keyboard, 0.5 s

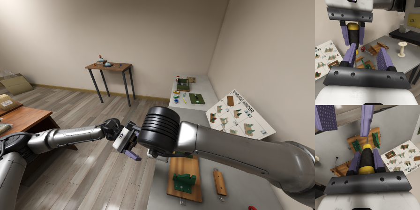R 17 327 201, 8 93 36, 24 -37 90, 30. L -57 348 205, 81 -8 -58, -48 47 -74, 55. Base. Head 29 37. Camera 654, 0 60 80, 100 0 0

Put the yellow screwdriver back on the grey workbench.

R> a13 r11 s34 i2 q33 l16 x30
